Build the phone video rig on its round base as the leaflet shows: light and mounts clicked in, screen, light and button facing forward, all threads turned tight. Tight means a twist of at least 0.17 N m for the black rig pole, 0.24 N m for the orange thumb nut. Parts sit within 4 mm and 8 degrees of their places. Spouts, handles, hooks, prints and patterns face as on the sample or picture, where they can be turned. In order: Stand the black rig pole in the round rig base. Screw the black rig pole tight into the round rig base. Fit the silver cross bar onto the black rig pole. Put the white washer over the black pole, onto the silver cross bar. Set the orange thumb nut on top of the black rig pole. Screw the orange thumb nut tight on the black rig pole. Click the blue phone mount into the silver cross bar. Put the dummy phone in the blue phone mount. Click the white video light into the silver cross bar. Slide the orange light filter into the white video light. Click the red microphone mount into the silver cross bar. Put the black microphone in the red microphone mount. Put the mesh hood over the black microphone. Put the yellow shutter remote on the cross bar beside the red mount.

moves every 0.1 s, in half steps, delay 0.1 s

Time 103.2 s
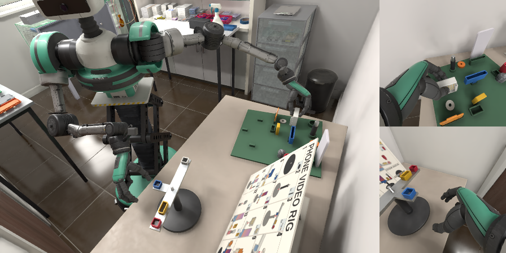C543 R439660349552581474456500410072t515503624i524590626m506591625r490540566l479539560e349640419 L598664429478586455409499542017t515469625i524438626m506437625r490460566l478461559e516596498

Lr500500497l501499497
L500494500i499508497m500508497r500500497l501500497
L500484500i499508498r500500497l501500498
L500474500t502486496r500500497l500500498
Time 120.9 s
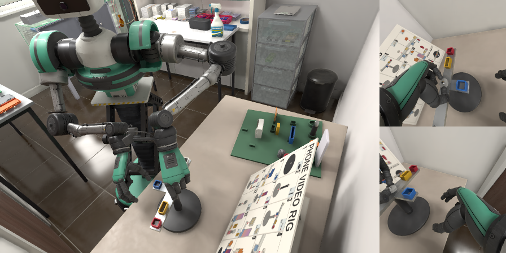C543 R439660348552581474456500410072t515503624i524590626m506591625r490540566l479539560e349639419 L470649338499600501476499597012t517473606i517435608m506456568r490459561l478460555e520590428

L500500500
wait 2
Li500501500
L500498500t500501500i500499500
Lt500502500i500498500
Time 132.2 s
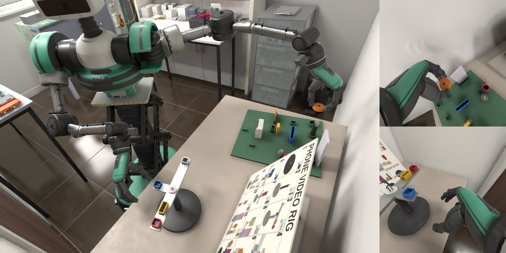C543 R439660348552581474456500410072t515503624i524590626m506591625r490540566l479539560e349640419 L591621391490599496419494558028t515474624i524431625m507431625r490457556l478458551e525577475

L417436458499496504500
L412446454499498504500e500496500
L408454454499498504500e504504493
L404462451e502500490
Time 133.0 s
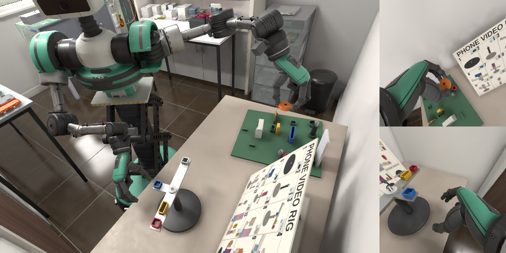C543 R439660348552581474456500410072t515503624i524590626m506591625r490540566l479539560e349639419 L553604372488599495417493555028t515474624i524431625m507431625r490457556l478458551e526576471

L398498449500506500500
L398504451500506500500
L398512451500506500500
L398516451500508498500
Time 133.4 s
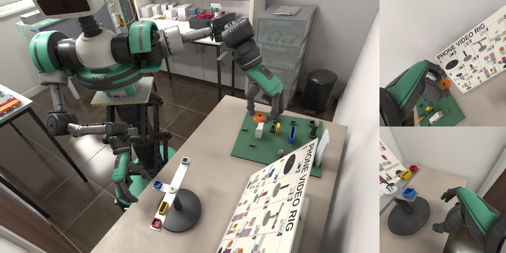C543 R439660348552581474456500410072t515503624i524590626m506591625r490540566l479539560e349639419 L532605362488599495419493559028t515474624i524431625m507431625r490457556l478458551e527578462

L398522451500510498500
L398528453500510498500
L399532456503512497500
L401538458503512497500
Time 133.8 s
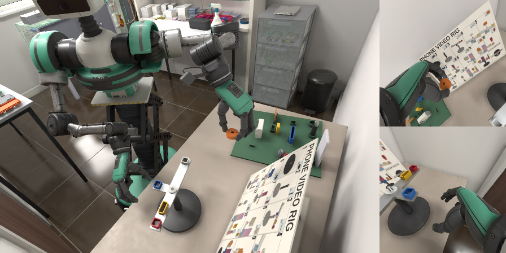C543 R439660348552581474456500410072t515503624i524590626m506591625r490540566l479539560e349639419 L512611353490599497423494564028t515474624i524431625m507431625r490457556l478458551e526582449

L403542459501514496500
L404548461499514496500
L404552463501516494500
L407558466501516494500e475528435
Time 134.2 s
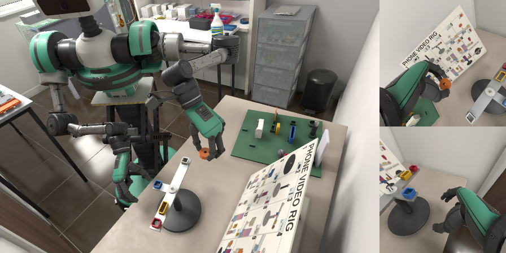C543 R439660348552581474456500410072t515503624i524590626m506591625r490540566l479539560e349639419 L492620345493600498430496571028t515474624i524431625m507431625r490457556l478458551e523589435

L409562468499516494500
L414562471499516494500
L423562477500516492500
L440552483499514494500
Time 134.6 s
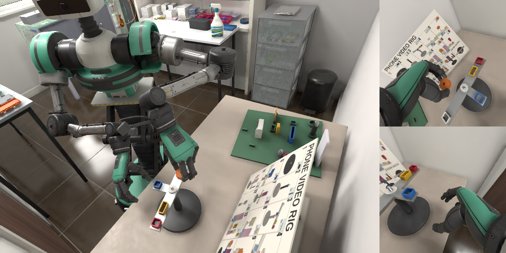C543 R439660348552581474456500410072t515503624i524590626m506591625r490540566l479539560e349639419 L475633340498600499439500579028t515474624i524431625m507431625r490457556l478458551e517595424

L459538489501510496500
L477520493500506498500
hold
hold
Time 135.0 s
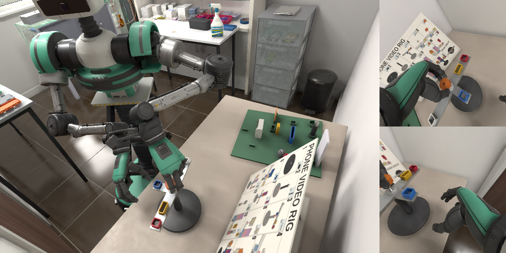C543 R439660348552581474456500410072t515503624i524590626m506591625r490540566l479539560e349639419 L469638338500600500443500582028t515474624i524431625m507431625r490457556l478458551e514598420

hold
hold
L500500500
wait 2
Li499507498m499507498
hold
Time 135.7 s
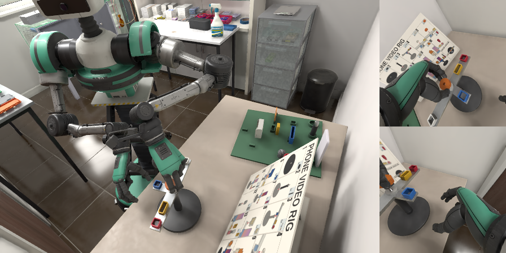C543 R439660348552581474456500410072t515503624i524590626m506591625r490540566l479539560e349639419 L469638338500600499443501582028t515474624i524431625m506431625r490457556l478458551e514598420

hold
L497504503497500497500t500489497i499505498m500506498
L496508507493500496500t500491498i499504499m500505499
L499514506
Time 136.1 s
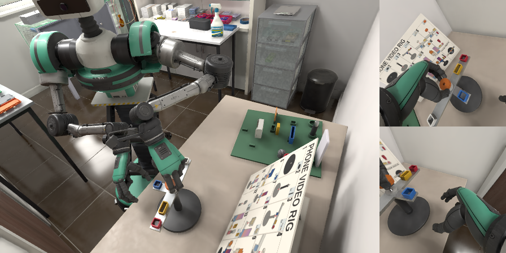C543 R439660348552581474456500410072t515503624i524590626m506591625r490540566l479539560e349639419 L469639338501600497443503582028t515474624i524431625m506432625r490457556l478458551e515598421

L502514502
L502516500500498500500
L500514500
L498510500
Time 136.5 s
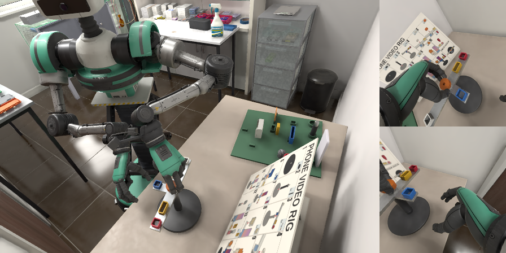C543 R439660348552581474456500410072t515503624i524590626m506591625r490540566l479539560e349639419 L469642339501600496442504581028t515474624i524431625m506431626r490457556l478458551e515599421

hold
Lt500489498i499506499m500506498
Lt500488497m500507497
Lt501487497i499507498m500508497
hold
R502500498 Lt501490498i500505499m500505499
R510504494498494498500 Lt500497500i500502500m500502500
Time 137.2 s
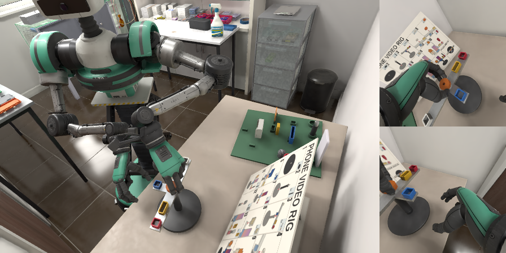C543 R439660349552581474456500410072t515503624i524590626m506591625r490540566l479539560e349639419 L469643339501600496442504581028t515474624i524431625m505432625r490457556l478458551e515599421

R519510488495486497500 L500500500t500501500i500499500m500499500
R531518478491476494500 Lt500501500i499499500m500499500
R541522472490468492500e498486489 Lt500502500i499498500m500498500
R546526469490464490500e495472474 Lt500502500i500497500m500498500
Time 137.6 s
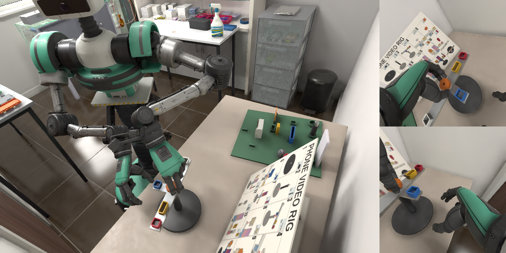C543 R444663345557579478467497406072t515503624i524590626m506591625r490540566l479539560e349638418 L469643339501600496442504581031t515476624i524430625m505430626r490457556l478458551e515599421

R548528467490464488500e498460463 L500496502t500506500i500494500m500494500r500501501l500501501
R548528467490464488500e505456460 L500484502t500508500i500493500m500492500r500501502
R543524470492466488500e515456466 L500464500i500495500r500502506l500501504
R534518477494472490500e518464475 L500452500m501497499r500501504
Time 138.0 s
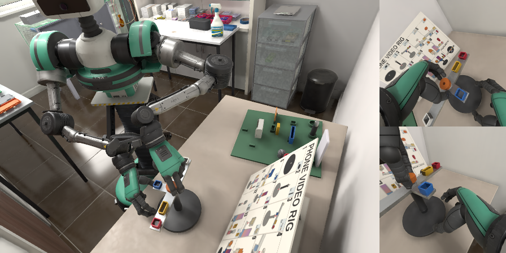C543 R455668339567573488492492401072t515503624i524590626m506591625r490540566l479539560e350630411 L469641339501600496442504581045t515483624i523423625m505423626r490458557l478459552e515598421

R522512484495482493500e516474483 L500452500r500503504l501501506
R512506492497490495500e510486490 L500476500502494500500r500502504
L502502498505486503500l501501504
L500520498505484503500
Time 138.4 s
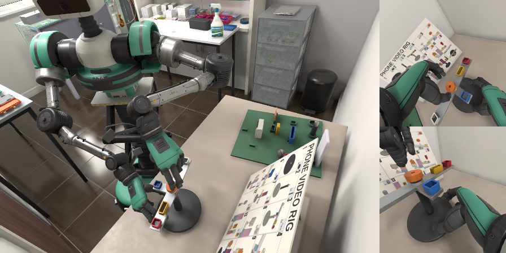C543 R459671337571570495503489401072t515503624i524590626m506591625r490540566l479539560e353626408 L469634339501600497440503580048t515485624i524422625m506422625r490461563l478461558e514597419

L500520498505486503500r500499501
L502512500504490501500r500499501
Lr500499501
hold
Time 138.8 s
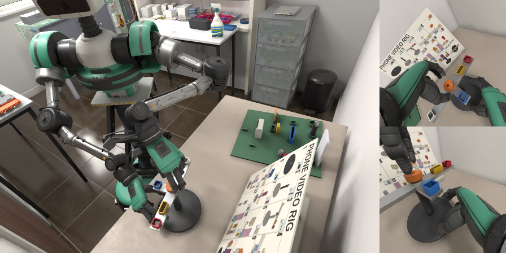C543 R459671337572570495503490401072t515503624i524590626m506591625r490540566l479539560e353626408 L469637338500600500433500574048t515485624i524422625m506422625r490460565l479461559e512599418

Lr500500501
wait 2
R500508500 L500510498
R500518500e506498501 L502520498
R498522502e504496499 L502528498
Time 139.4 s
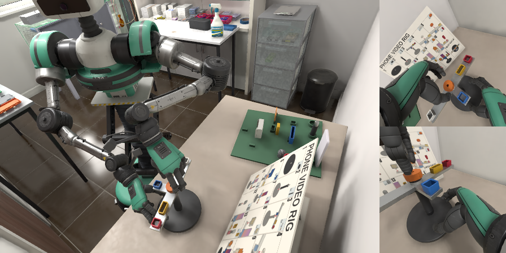C543 R459672337571570495503490401072t515503624i524590626m506591625r490540566l479539560e353626409 L469639338500600500433500574048t515485624i524422625m506422625r490460566l479461559e512599418

R498516502e502496498 L503526497
Re502500500 L506516493
R500510500 L510506492
Rt496499500 L527502498
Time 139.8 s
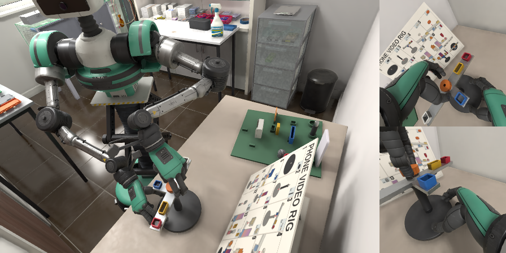C543 R458674337572569495503490401072t519504624i524590626m506591625r490540566l479539560e353625408 L470642337500600500433500574048t515485624i524422625m506422625r490460566l479461559e512600418

Rt495499500 L541502501
Rt494499500 L545500491t500499500
Rt493499500 L540500474t500496499
Rt492498500 L521500460t501494499
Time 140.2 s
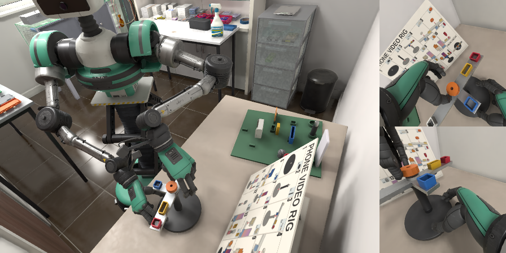C543 R458673337572569495503490401071t518505625i524590626m506591625r490540566l479539560e353625408 L478643336500600501433500574054t512490624i524422625m506422625r490460566l479461559e515599421

Rt492498499 L500500453t503492500
L474500460t505494500
Rt492498499 L457500472t509497501
Rt492498499 L449500497t509503501
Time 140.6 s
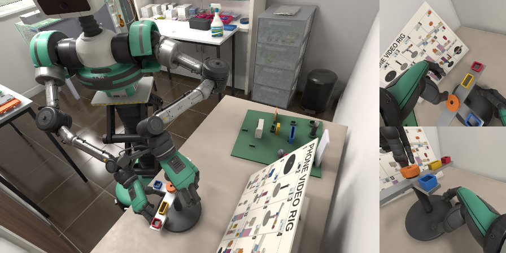C543 R459673337572569496503491400072t517504624i524590626m506591625r490540566l479539560e353625408 L476643328500600500433500574038t512475623i524422625m506422625r490460566l479461559e510600416

L455502521t507509502
Rt491498499 L473502539t502512502
L496502546t498512501
Rt490498500 L520500539t496509500
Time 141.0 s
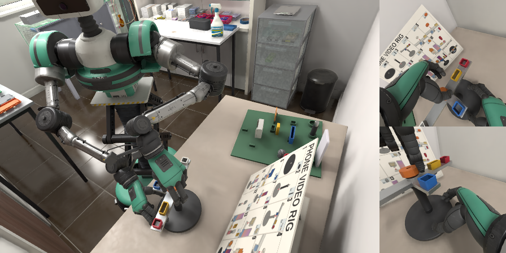C543 R459674337572569495503490400072t518504624i524590626m506591625r490540566l479539560e353625408 L470643334500600500433500574048t522484625i524422625m506422625r490460566l479461559e511601417

Rt489498500 L535502526t495505500
Rt489497499 L542500503t495502500e521482525
Rt488497499 L541500482t496499500
Rt488496498 L526500463t497496500
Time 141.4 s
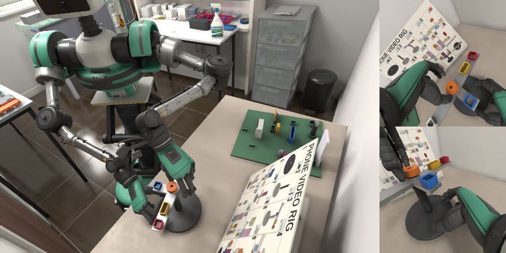C543 R459673337572569495503490401071t517505625i524590626m506591625r490540566l479539560e353625408 L477643336500600500433500574056t515492625i524422625m506422625r490460566l479461559e515598421

L508500455t499493500
Rt488495498 L483500457t503492500
L462500465t509492500
L448500487t511497500
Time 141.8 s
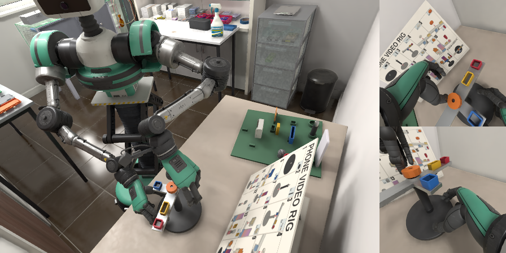C543 R459673337572569495503490400071t516505624i524590626m506591625r490540566l479539560e353625408 L477643329500600500433500574041t506478623i524422625m506422625r490460566l479461559e511600416

Rt488495498 L445500509t513505501
Rt488495498 L460504534t509512502
Rt487495498 L484504548t503516502
R498510502 L513502546t498513501
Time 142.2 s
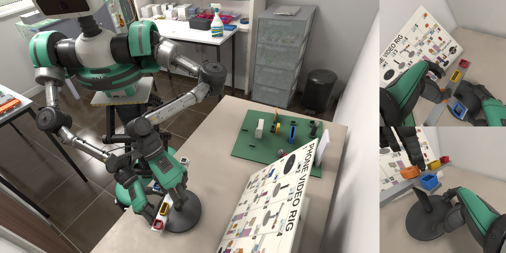C543 R459673336572569495502491400072t516503624i524590626m506591625r490540566l479539560e353625408 L469643333500600500433500574046t523482624i524422625m506422625r490460566l479461559e510601416

L532500533t496508501
L541502511t495504501
L541502488t495499500
L531502470t496495500
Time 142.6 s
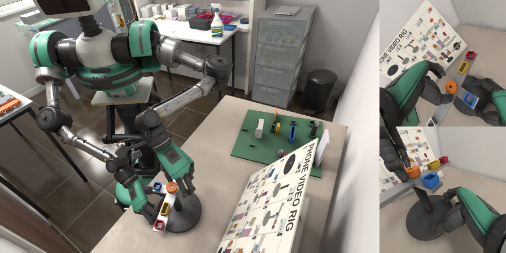C543 R459673337572569495502490400072t515503624i524590626m506591625r490540566l479539560e353625408 L477643337500600500433500574056t517492625i524422625m506422625r490460566l479461559e515599421

Rt487495499 L515500458t498492499
L491500455t501491500
L474500460t506491500e473506464
L471500473t509494500e481500473
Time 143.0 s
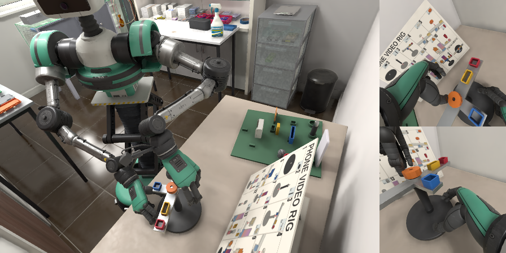C543 R459673337572569495503491400072t514504625i524590626m506591625r490540566l479539560e353625408 L478644330500600501433500574045t505482623i524422625m506422625r490460566l479461559e511600417

Lt513500501
Rt488495497 Lt510506501
Lt507508501
Lt504509501
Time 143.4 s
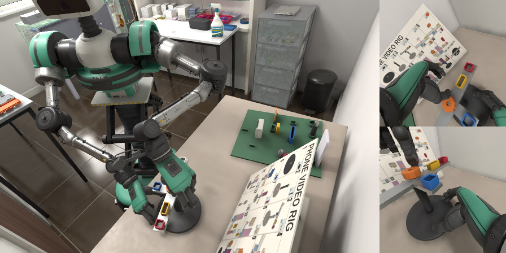C543 R459673337572569495503491400072t515503624i524590626m506591625r490540566l479539560e353625408 L476643328500600500433500574041t519478623i524422625m506422625r490460566l479461559e510600415

L496502501t501510501
Lt498511501
Rt488496498 Lt496511501
Rt488497498 Lt495512501
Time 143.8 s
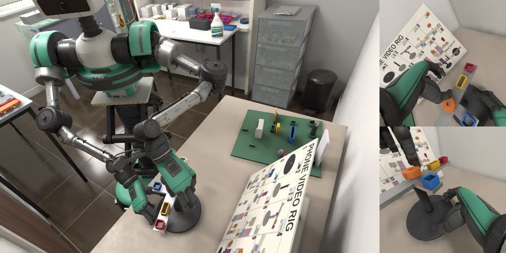C543 R459673336572569495503491400073t515503624i524590626m506591625r490540566l479539560e353625408 L476643327500600500433500574044t521480624i524422625m506422625r490460566l479461559e510600415

L493502505t494512501
R496510501t488498498 L478502508t493513500
R496508501t489499499 L461502512t492514500
Rt489500499 L460504526t492515500
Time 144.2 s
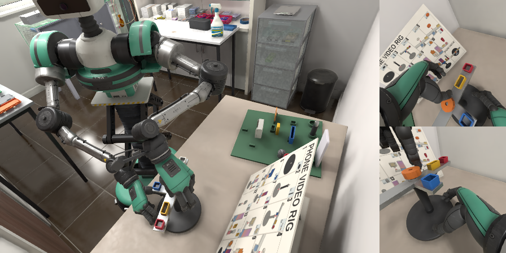C543 R459673337572569496503491400073t515502623i524590626m506591625r490540566l479539560e353625408 L472643328499600500433500574045t520482624i524422625m506422625r490460566l479461559e509601414

Rt489501499 L477504542t491514500
L502502546t492508499
Rt489501499 L523500538t496501499
Rt490501499 L537500520t502492500
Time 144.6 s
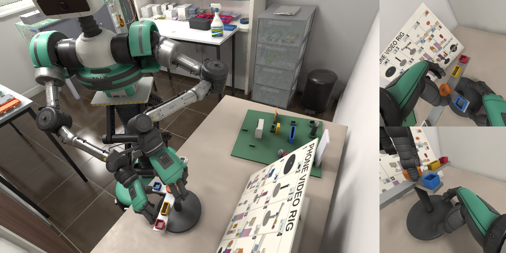C543 R459673337572569495503490400072t514504624i524590626m506591625r490540566l479539560e353625408 L472643336500600500433500574059t510495624i524422625m506422625r490460566l479461559e512600418

L541502501t504490500
Rt491501499 L535502479t504492500
L524500464t503495500
Rt492500499 L503500456t503494500
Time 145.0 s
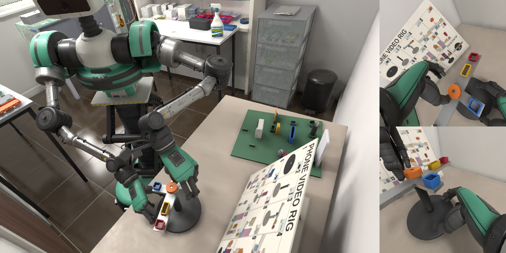C543 R459673337572569495503490401071t514505624i524590626m506591625r490540566l479539560e353625408 L479644334500600500433499574052t511489624i524422625m506422625r490460566l479461559e514599420

L483500455t505494500
L464502468t507496500
L450502487t511500501
Rt493500500 L450502512t508506501
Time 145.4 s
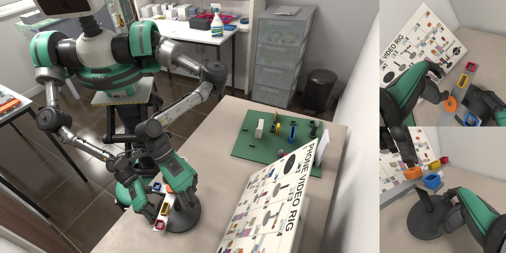C543 R459673337572569496503491400072t514504623i524590626m506591625r490540566l479539560e353625408 L474643327500600500433500574039t515475623i524422625m506422625r490460566l479461559e509601414

Rt493501500 L464504533t505510502
L486504544t500511501e517492518
L509502543t497509501
L530500531t495506500
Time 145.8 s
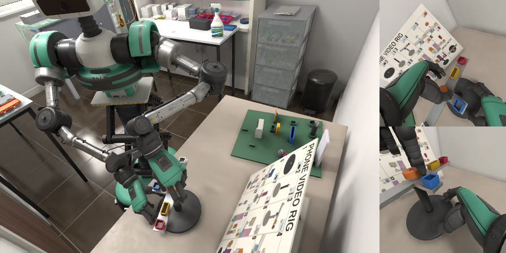C543 R459673337572569495503490400071t515504624i524590626m506591625r490540566l479539560e353625408 L470644335500600500433500574050t522486625i524422625m506422625r490460566l479461559e511601417

L539500519t494503500
L532498513t494500500
L515494514t495497500
Rt492500500 L492494510t498496500
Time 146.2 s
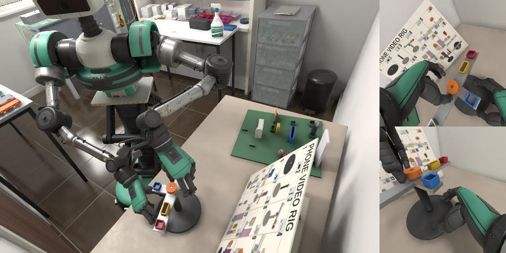C543 R459673337572569495503490400071t515504624i524590626m506591625r490540566l479539560e353625408 L476643339500600500433500574053t515489625i524422625m506422625r490460566l479461559e515599422

L475496503t500496500
L465500492
L468502487
L480506489
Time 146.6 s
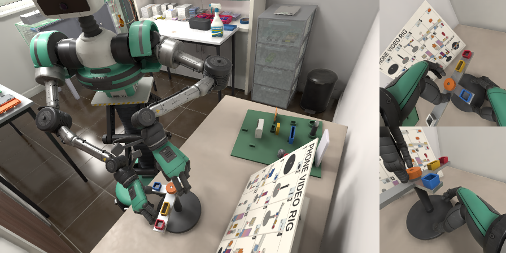C543 R459673337572569495503490400071t515504625i524590626m506591625r490540566l479539560e353625408 L470643338500600500433500574049t515486625i524422625m506422625r490460566l479461559e513600419

Rt492499499 L491508496
L500508500
Rt493499499
hold
